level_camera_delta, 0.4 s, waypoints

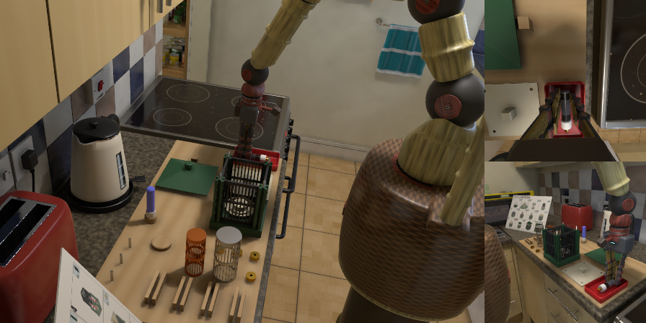R 93 783 1288, 0 100 0, 16 0 99, 20. Camera 1738, 6 54 84, 99 -11 0

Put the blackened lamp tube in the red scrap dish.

R500501500500500501511
